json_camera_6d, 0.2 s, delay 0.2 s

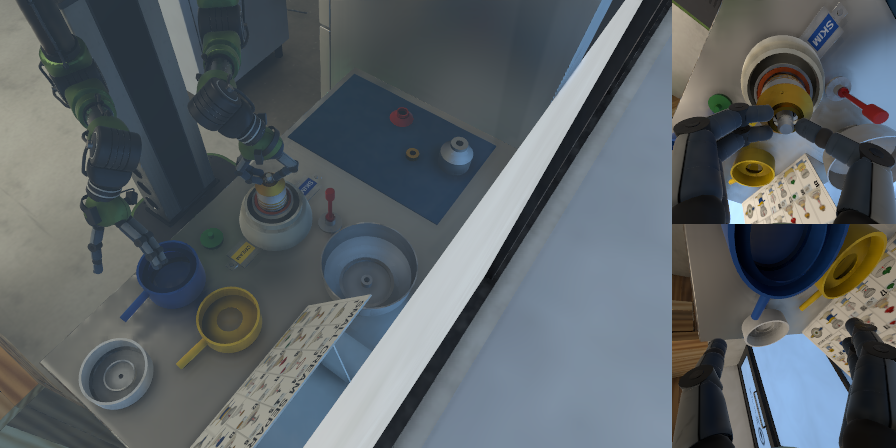R -416 78 1011, 22 92 33, 95 -12 -30, 126, tips 0 -75 146, 12 74 147, -12 74 147. L -149 -99 1125, 2 54 84, 100 2 -4, 21, tips 0 20 129, 12 -19 130, -12 -18 130. Base. Camera 1844, 1 -53 -85
{"right": {"position": [-0.416, 0.078, 1.011], "rotation": [0.232, -0.375, 0.898, 0.947, -0.124, -0.296], "gripper": 0.126, "thumb": [0.000, -0.075, 0.146], "index": [0.012, 0.074, 0.147], "middle": [-0.012, 0.074, 0.147]}, "left": {"position": [-0.149, -0.099, 1.125], "rotation": [0.041, -0.840, 0.541, 0.999, 0.022, -0.041], "gripper": 0.021, "thumb": [0.000, 0.020, 0.129], "index": [0.012, -0.019, 0.130], "middle": [-0.012, -0.018, 0.130]}, "base": [0.000, 0.000, 0.000]}

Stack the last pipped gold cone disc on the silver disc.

{"right": {"position": [-0.416, 0.079, 1.011], "rotation": [0.232, -0.374, 0.898, 0.947, -0.124, -0.296], "gripper": 0.126, "thumb": [0.000, -0.075, 0.146], "index": [0.012, 0.074, 0.147], "middle": [-0.012, 0.074, 0.147]}, "left": {"position": [-0.149, -0.087, 1.142], "rotation": [0.041, -0.838, 0.544, 0.999, 0.022, -0.041], "gripper": 0.023, "thumb": [0.000, 0.022, 0.129], "index": [0.012, -0.020, 0.130], "middle": [-0.012, -0.020, 0.131]}, "base": [0.000, 0.000, 0.000]}
